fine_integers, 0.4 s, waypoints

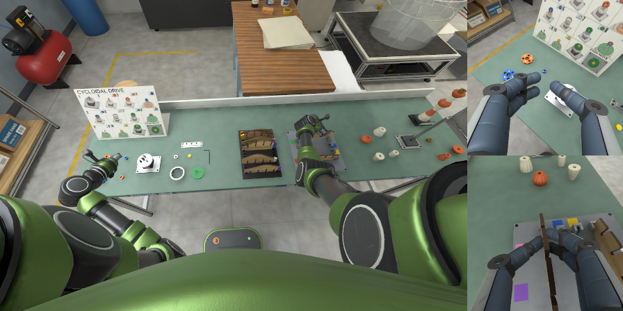R 651 -561 101, -9 -79 -61, -100 7 5, 0, tips 0 -9 145, 12 8 146, -12 8 146. L 458 505 256, 63 44 -64, 57 -82 0, 13, tips 0 15 145, 12 -14 146, -12 -14 146. Base. Camera 98 -4 920, 46 -3 -89, -6 -100 0
65105,-56103,10113,16146,-16855,7390,0,0,-873,14454,1151,815,14640,-1152,820,14649,45825,50529,25591,-25182,-7882,-11736,1271,0,1547,14514,1152,-1434,14635,-1151,-1434,14635,0,0,0

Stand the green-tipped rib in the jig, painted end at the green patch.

65129,-55776,8889,16118,-16874,7283,0,0,1298,13275,1151,-981,13745,-1152,-966,13771,45838,50512,25592,-25177,-7882,-11742,1281,0,1573,14523,1152,-1396,14616,-1152,-1396,14616,-4,5,2
